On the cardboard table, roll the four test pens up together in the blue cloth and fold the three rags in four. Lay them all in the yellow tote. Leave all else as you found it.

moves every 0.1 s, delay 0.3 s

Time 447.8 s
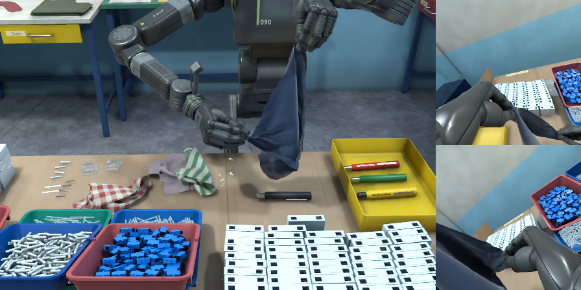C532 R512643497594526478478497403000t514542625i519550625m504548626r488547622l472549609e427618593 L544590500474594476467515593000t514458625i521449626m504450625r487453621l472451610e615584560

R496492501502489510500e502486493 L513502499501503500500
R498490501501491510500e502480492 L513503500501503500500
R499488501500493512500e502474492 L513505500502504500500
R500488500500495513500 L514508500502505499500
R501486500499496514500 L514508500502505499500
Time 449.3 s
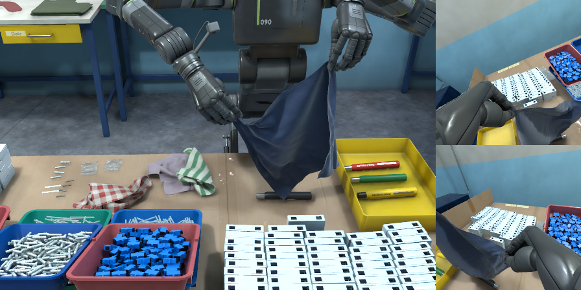C532 R507629497561579507511500401000t514542625i519550625m504548626r488547622l472549609e432579583 L563602498475596492491506599000t514458625i521449626m504450625r487453621l472451610e633593564

R506484500498500515500 L510513500502506499500
R506483500498500515500 L510513499502506498500
R505483500498500514500 L509513499502505498500
R505484500498500514500e515485496 L508513500501505498500
R504484500498500514500e516487495 L509513500501505499500
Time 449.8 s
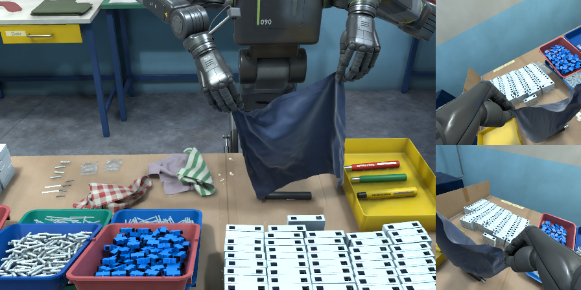C532 R509621496537593504512500401000t514542625i519550625m504548626r488547622l472549609e440565581 L569610497477597498501502600000t514458625i521449626m504450625r487453621l472451610e637597566

R505485501498500514500 L509512500501505499500
R503489501499500509500 L505507500501503499500
L502502501
hold
hold
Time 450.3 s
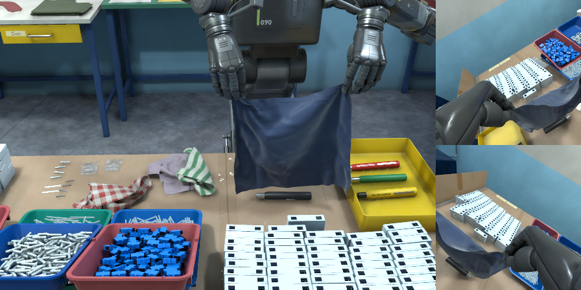C532 R510615496518598502512500401000t514542625i519550625m504548626r488547622l472549609e447558580 L572615497479598501508500600000t514458625i521449626m504450625r487453621l472451610e640600568

R500499501
hold
hold
R501499502
R501499502
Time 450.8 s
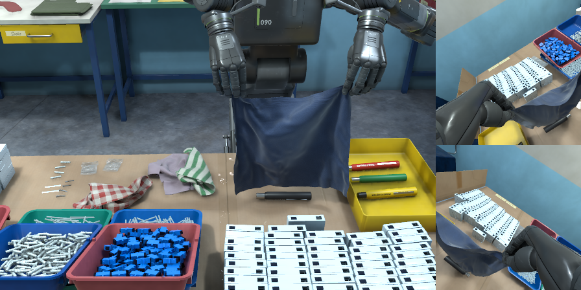C532 R509615496517598502512500401000t514542625i519550625m504548626r488547622l472549609e448558580 L572616497479598502508500600000t514458625i521449626m504450625r487453621l472451610e640600568

hold
hold
hold
hold
hold
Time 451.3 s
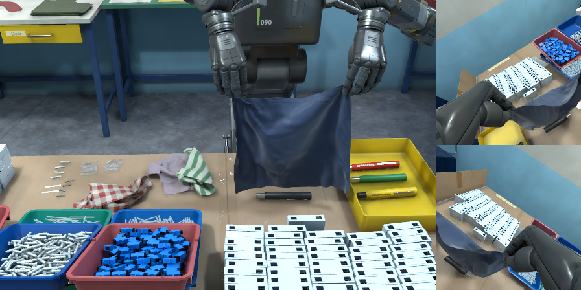C532 R510615496517598502512500401000t514542625i519550625m504548626r488547622l472549609e448558580 L572616497479598502508500600000t514458625i521449626m504450625r487453621l472451610e640600568

hold
hold
hold
hold
hold
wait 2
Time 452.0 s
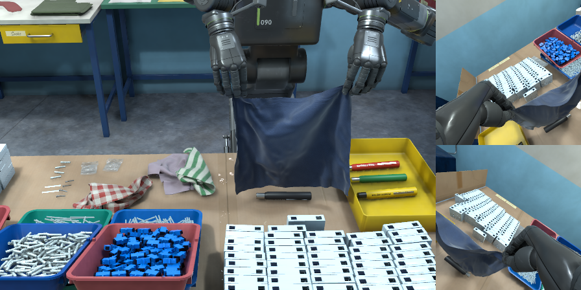C532 R510615496517598502512500401000t514542625i519550625m504548626r488547622l472549609e448558580 L572616497479598502508500600000t514458625i521449626m504450625r487453621l472451610e640600568

hold
R498499492 L499499492500501500500
R496500483 L497500483
R495502478 L496501479
R495502479 L496501479
R495503483 L497502483
R496504487499500500500 L497504488
R498508494497500501500 L499509495498500499500
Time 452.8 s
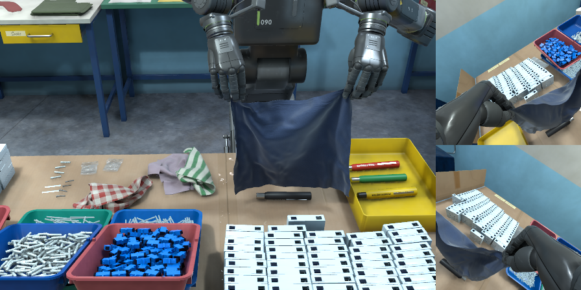C532 R508616489517598502512500401000t514542625i519550625m504548626r488547622l472549609e450561576 L571616490479598502509500600000t514458625i521449626m504450625r487453621l472451610e634599565

R499512501496500501500 L499513501497501499500
R499516507496500501500 L500516506496500499500
R500517511496500501500 L500517510495500499500
R500518513495500501500e490505504 L500518513495500499500
R500518515495500501500e486511504 L500518515496500499500
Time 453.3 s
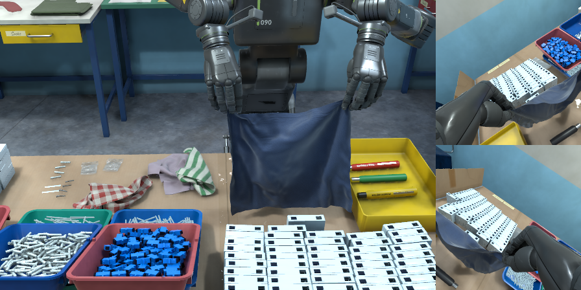C532 R506622485516599498512496401000t514542625i519550625m504548626r488547622l472549609e450564575 L570622486481598499510503599000t514458625i521449626m504450625r487453621l472451610e633602565

R500518516496500500500e485514504 L500517515496500500500
R500516517495500500500e486511505 L499517516496500500500
R499517518495500500500 L500517517495500500500
R500516518495500499500 L500515517495500500500
R500516518496500499500 L501516517495500501500
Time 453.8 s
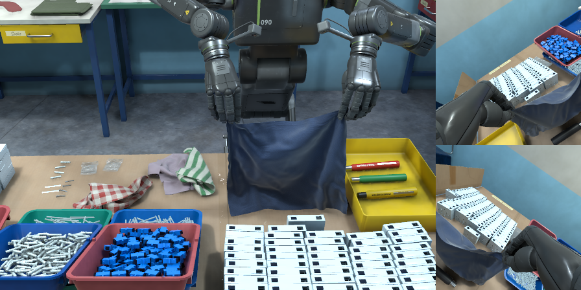C532 R506631491515598491512489401000t514542625i519550625m504548626r488547622l472549609e443568577 L570630492481598492510510599000t514458625i521449626m504450625r487453621l472451610e640610569

R500515518496500500500 L500515517496500501500
R500514519495500500500 L500515518496500500500
R500514520495500500500 L500514519495500499500
R499514520495501500500 L500514519495500499500
R499514520495500500500e491514505 L500514519495500500500
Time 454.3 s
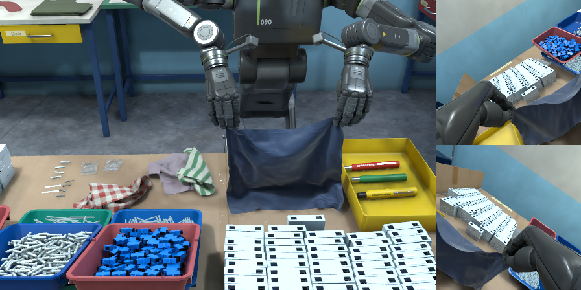C532 R506640500516597482512480403000t514542625i519550625m504548626r488547622l472549609e437574581 L570640501481597483509519598000t514458625i521450626m504450625r487453621l472451610e646617575

R500514520495500500500 L500513519495500500500
R500515520495500501500 L500514519495499499500
R500514520495500501500 L499514518495499499500e507509510
R500514520495500500500 L499515518495500499500
R500514519495501500500 L500514518495500500500
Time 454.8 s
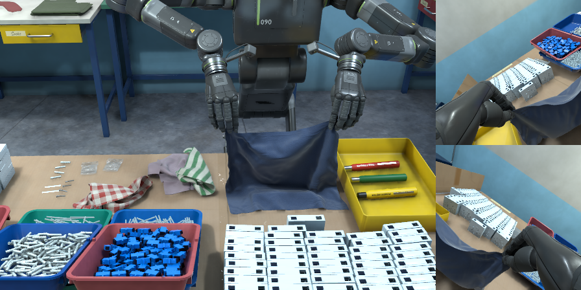C532 R506647510515595473511471405000t514542625i519550625m504548626r488547622l472549609e431582584 L570647510482595474509528596000t514458625i521450626m504450625r487453621l472451610e650623581

R500515519496501500500 L500515519496500500500
R500515519496500500500 L500515518496499499500
R499515518496500500500e496514504 L500515518496499499500
R500515518496500501500e498513502 L500515518496500499500
R500515519496500501500e499515502 L500515518496500499500
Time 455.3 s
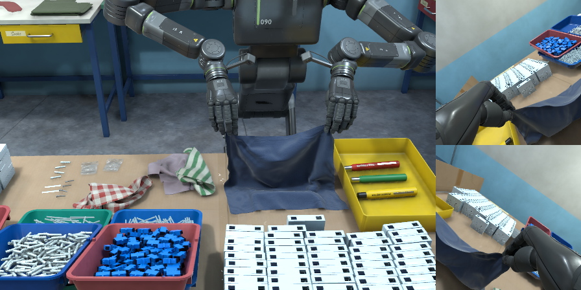C532 R506655518514593466511464407000t514542625i519550625m504548626r488547622l472549609e428591587 L570654518483593467509535593000t514458625i521450626m504450625r487453621l472451610e653629587

R500515519496500500500e498515503 L500515517496499500500
R499515518496501500500 L500515517496499500500
R500515518496501500500 L499515517496500499500
R500516518496500500500 L499516517496500499500
R500516518496500500500 L500516517496499499500
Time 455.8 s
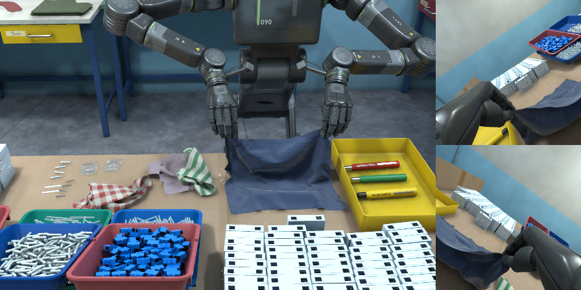C532 R506663527514590459511458410000t514542625i519550625m504548626r488547622l472549609e426598588 L570663526484590460508542591000t514458625i521450626m504450625r487453621l472451610e655636593

R500516519496500500500 L500516518496499499500
R500516518496500500500 L500515518496499499500e501510512
R500516518496500500500 L500516517496499499500e501509512
R500516518496501501500e500523507 L500516516495499500500
R500516518495501501500e501524507 L499516517495500500500
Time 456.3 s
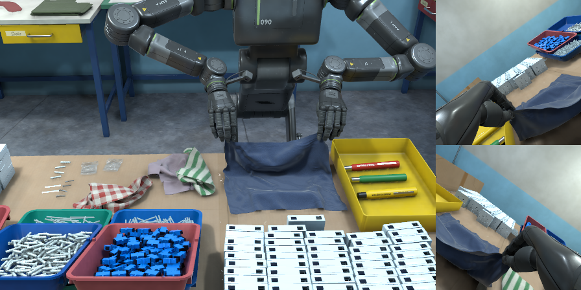C532 R506671536514587453510451413000t514542625i519550625m504548626r488547622l472549609e426607590 L569671535486587454509548587000t514458625i521450626m504450625r487453621l472451610e655642600

R499517518495501500500 L499517517495500499500
R500516517495500500500 L500516517495499499500
R500516517496500500500 L500516516496499499500
R500516517496500500500 L500516516496499499500
R500516517495501500500e502523511 L500517516495499499500
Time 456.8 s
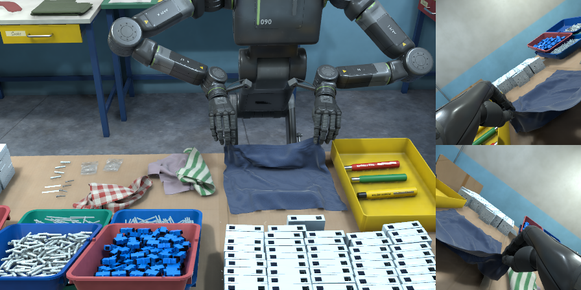C532 R505680546512583445510444418000t514542625i519550625m504548626r488547622l472549609e427618593 L569680544488583445508556583000t514458625i521450626m504450625r487453621l472451610e655648607

R499517517495501500500 L499517517495499500500
R499517518495501500500 L499516517495499500500
R500515516496500500500 L500515515496499499500
R501510510497500500500 L500510509497500499500e498504504
hold
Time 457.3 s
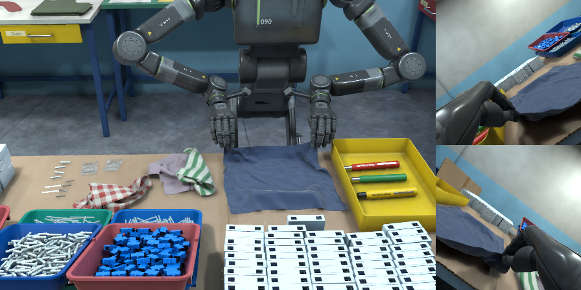C532 R505688553512578439509438422000t514542625i519550625m504548626r488547622l472549609e429628597 L569687551489579439507562578000t514458625i521450626m504450625r487453621l472451610e653653614

R500500500
hold
hold
hold
hold
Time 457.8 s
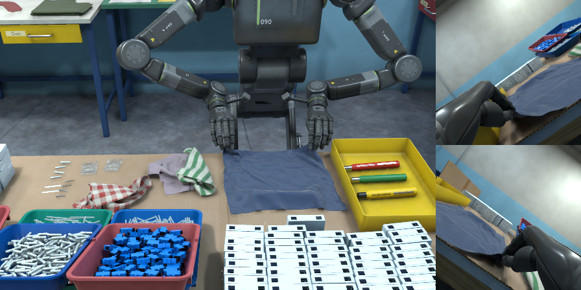C532 R505691557512576436509435425000t514542625i519550625m504548626r488547622l472549609e430631598 L569691555490577436508564576000t514458625i521450626m504450625r487453621l472451610e653654615

R499500498 L500500499
L500500498
R499500498
hold
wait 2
R501501503 L500502503
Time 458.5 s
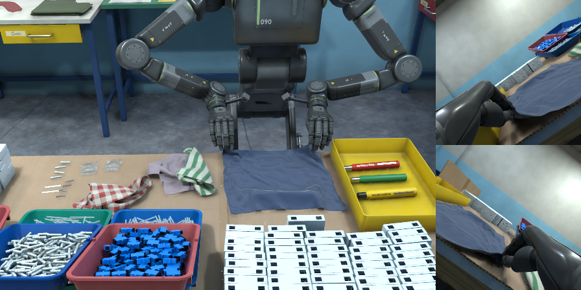C532 R505691556512576436509435424000t514542625i519550625m504548626r488547622l472549609e430631598 L569691554490577436508564576000t514458625i521450626m504450625r487453621l472451610e653654615

R501503506 L500503505
R501504507501500501500 L500504507500499500500
R500504507 L501504507
R500504507 L501505507
R500505507 L501505506
R501505507e500507507 L500504506
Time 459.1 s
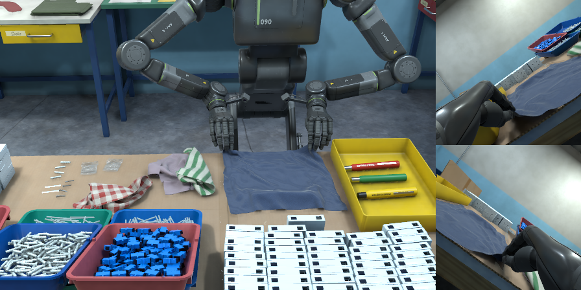C532 R505693559511577437509436424000t514542625i519550625m504548626r488547622l472549609e430632598 L569693557491577436507564576000t514458625i521450626m504450625r487453621l472451610e652655617

R501504507e499507509 L500503506
R500504507e499506507 L500504507
R500504506 L500504507
R500504506 L500504506
R500504507 L500504506
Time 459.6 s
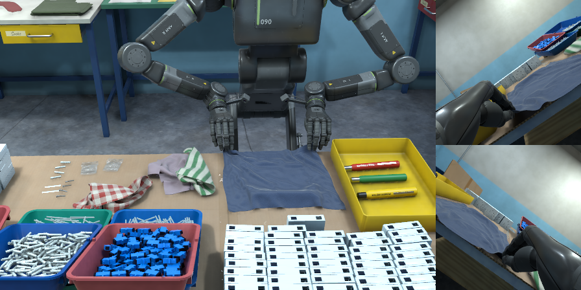C532 R505696563511577437509436424000t514542625i519550625m504548626r488547622l472549609e430635601 L569695561491577436507564576000t514458625i521450626m504450625r487453621l472451610e652656619

R500504507 L500504506
R501504506 L500504506
R501502504
L500501501500499501500
hold
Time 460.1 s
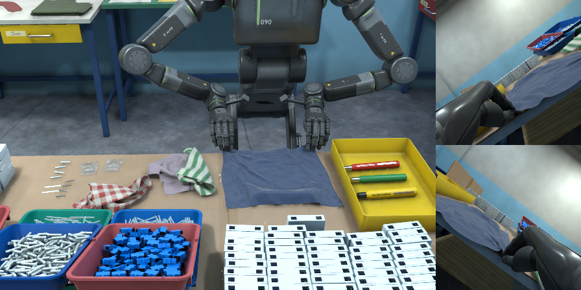C532 R505698566511577437509436424000t514542625i519550625m504548626r488547622l472549609e431637603 L569697564491576436507564576000t514458625i521450626m504450625r487453621l472451610e652657621

R500500499 L500500500500500500500
hold
R500500500 L501500500
R500500502 L501500501
R500501504 L501501503
R500501504 L501501503
R500501504 L501501503
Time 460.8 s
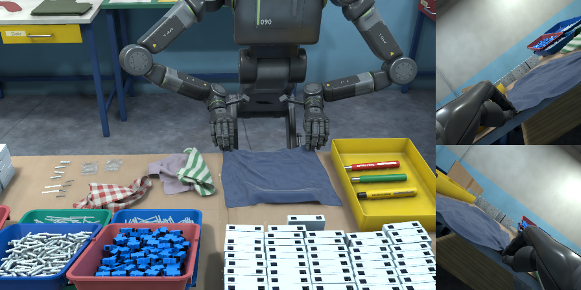C532 R505698567511577437509436424000t514542625i519550625m504548626r488547622l472549609e431638603 L569697564491576436507564576000t514458625i521450626m504450625r487453621l472451610e652657621

R499501504 L501501503
R499501504 L500502503
R499501504 L500502502500501499500
R500501503 L500501502
hold
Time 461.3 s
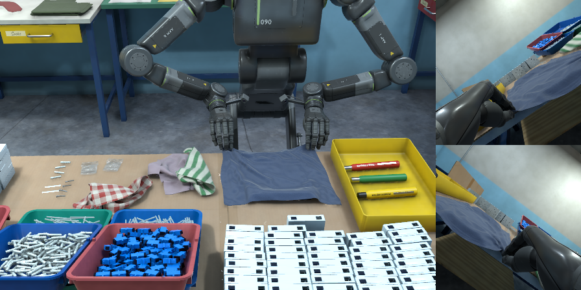C532 R505699569511577437509436424000t514542625i519550625m504548626r488547622l472549609e431639604 L570698566491576436507564576000t514458625i521450626m504450625r487453621l472451610e652657622

L501500500
hold
hold
hold
Rt502512495i501494497m500500498r499504501l499504500 Lt503488495i500506497m500500499r500495501l499496500
Rt501496499i501508501m500511500r499515501l499511501 Lt502503499i501490502m499489501r500488501l498485501
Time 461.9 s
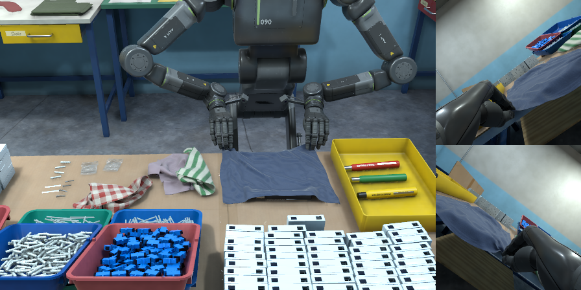C532 R505699570511577437509436424000t514542625i519550625m504548626r488547622l472549609e431639605 L570699567491576436508564576000t514458625i521450626m504450625r487453621l472451610e652657623

Rt501484500i501516501m500517501r499519501l499518501 Lt501515500i500483501m500487500r500478502l500478501
Rt500481500i501517500m500514499r500513499l501517500 Lt502517500i500480501m500485500r500485500l501484500
Rm500513500r501509499 Li500484499m500489500r501492499
Rt500494500m500507500r501505499l501506499 Lt500506500i500493499r500496499l501497499
Li500499499r500497499
Rr500502500
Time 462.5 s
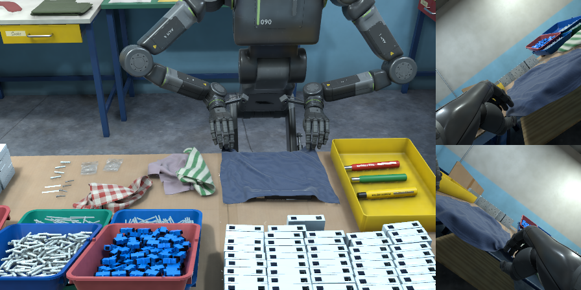C532 R505699570511577437509436424026t515526624i521567626m504565625r487566622l472569610e431639605 L570699567491576436508564576027t515474625i521432626m504433625r487433622l472430610e652657623

hold
hold
hold
hold
hold
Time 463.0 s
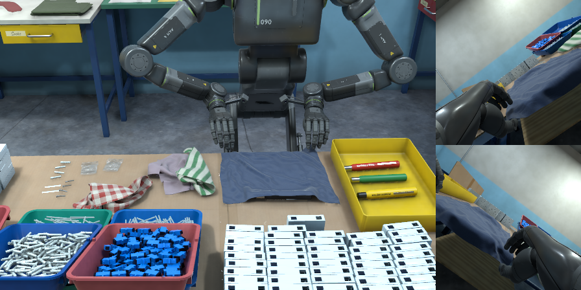C532 R505699570511577437509436424031t515524624i521569625m504569625r487570621l472572609e431639605 L570699567491576436508564576031t515476625i521431625m504431625r487430621l472428610e652657623

hold
hold
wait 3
R500495501501501500500 L500499507e500500500
R499489502503501500500 L500499513501499501500t500501500i500499500m500499500r500499500l500499500e500500504
R498485501503500501500 L501497515e501500506
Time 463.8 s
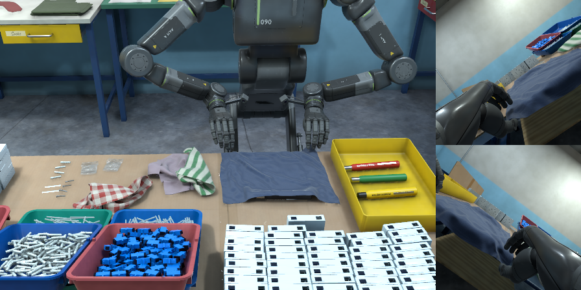C532 R505699570511577437509436424030t515524624i521569625m504569625r487570621l472572609e431639605 L570699567491576436508564576031t515476625i521431625m504431625r487430621l472428610e652657623

R498483498504500501500 L502492512502500501500
R497481493506500500500 L503483505505500500500
R496477488509500500500e486474497 L506474496508500500500
R496476484510499500500 L509470489510500500500
R496476483510499500500 L512470485510501501500
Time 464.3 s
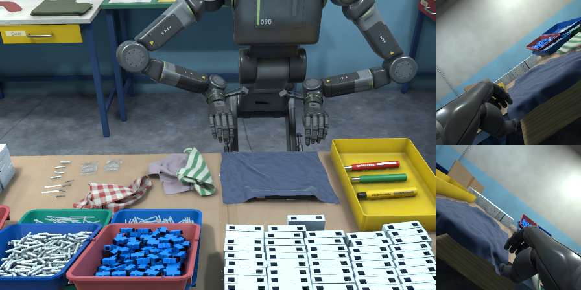C532 R504692570510581442509441420031t515524624i521569625m504569625r487570621l472572609e427634605 L570695573490579439507562578032t515477625i521430625m504430625r487429621l472427610e654656625

R496479483509499500500 L516474480510500501500
R496481483508499500500 L520477475509498501500e517475483
R495484482507500500500 L522480472509497501500
R495485482507500500500 L522480471508497501500
R495484482508500500500 L523480470509498502500
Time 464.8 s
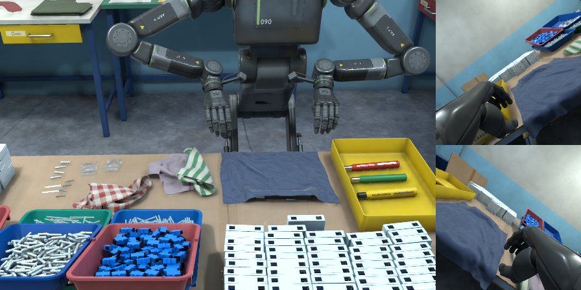C532 R501681563511589456510455411031t515524624i521569625m504569625r487570621l472572609e420619605 L577682565490588453506547588032t515477625i521430625m504430625r487429621l472427610e662646619

R496484482508499500500 L522481471509498502500
R495484482507500500500 L523481471509497501500
R495485482507500500500 L522483472508497501500
R495486483507500500500 L521489470508498501500e510477492
R496486483507500500500e499483497 L520497468507498501500e506482491
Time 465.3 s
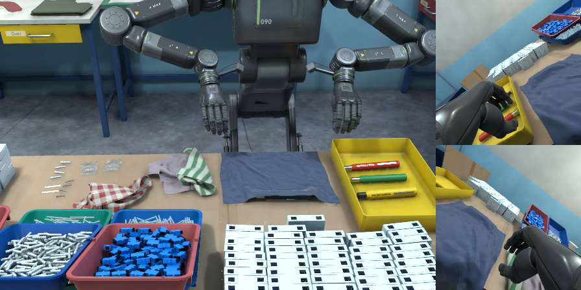C532 R498673553511595470510469406031t515524624i521569625m504569625r487570621l472572609e417609606 L589671549490594468500532595032t515477625i521430625m504430625r487429621l472427610e669633612

R496487484506500500500e499485497 L520504466506498501500
R496488484506500500500e499488498 L519509466506498502500
R496489484506500499500e501489497 L519511466506499502500
R496488484505500499500 L518511466506499501500
R496489484505500499500 L518511465506498501500
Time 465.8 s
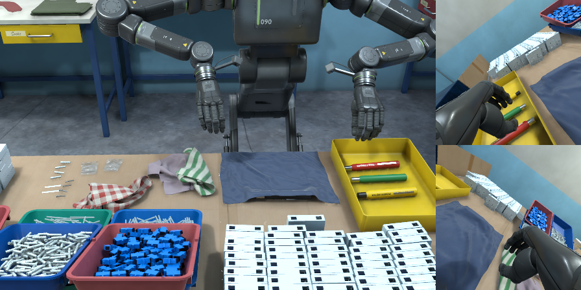C532 R496668546512597480511479403031t515524624i521569625m504569625r487570621l472572609e416602605 L598672534489597479496521598032t515477625i521430625m504430625r487429621l472427610e671625608

R496489484506500500500 L518510465505498501500
R496489484506499500500 L518511466505498501500
R496488485505499500500 L518511466506499501500
R496488485505500499500 L518510466506499501500
R496489486505500499500 L517509468505498501500
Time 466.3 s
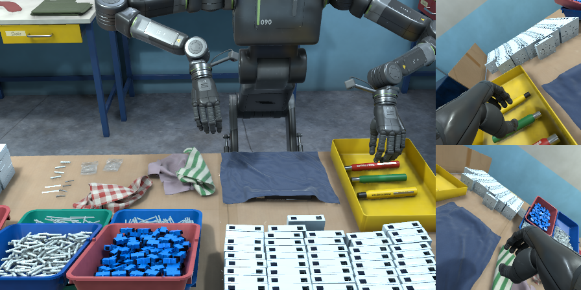C532 R494662538513599491511490401031t515524624i521569625m504569625r487570621l472572609e417597603 L608679515487599490493509599032t515477625i521430625m504430625r487429621l472427610e668624601

R498493491 L511506481
R499496497501500500500 L504502493e497497495
hold
hold
L500499501500500500500
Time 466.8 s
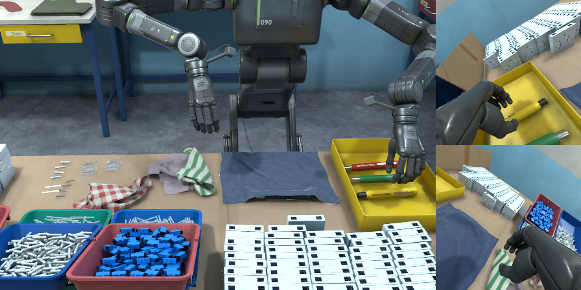C532 R493658533514599497511495401031t515524624i521569625m504569625r487570621l472572609e418594601 L614682504486599496491503600032t515477625i521430625m504430625r487429621l472427610e663624594

hold
hold
L500499501
hold
R500498502 L500499503
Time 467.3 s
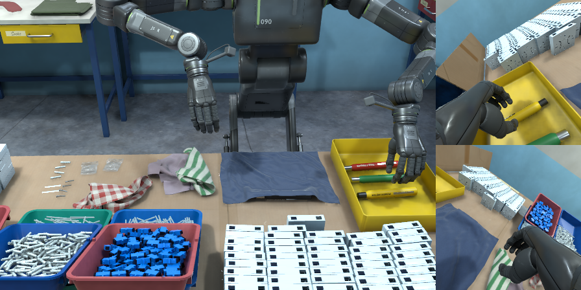C532 R493658533514599497511495401031t515524624i521569625m504569625r487570621l472572609e418594601 L614682504486599496491503600032t515477625i521430625m504430625r487429621l472427610e663624594

hold
hold
hold
R500499501 L499509499501500500500
L498518497502499500500
L497522497503499500500
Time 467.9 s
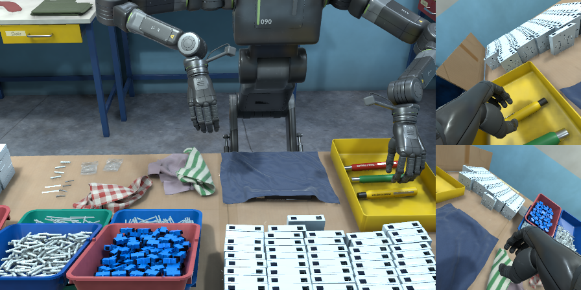C532 R493658533514599497511495401031t515524624i521569625m504569625r487570621l472572609e418594601 L614682504486599496491503600032t515477625i521430625m504430625r487429621l472427610e664624595

L498518498
L499515499
L500512500
L500510501
L500509501
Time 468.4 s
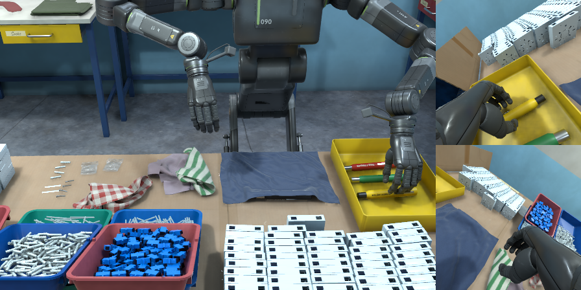C532 R493658533514599497511495401031t515524624i521569625m504569625r487570621l472572609e418594601 L613692503486599499490500600032t515477625i521430625m504430625r487429621l472427610e660628593

L500505501
hold
hold
L501499501
hold
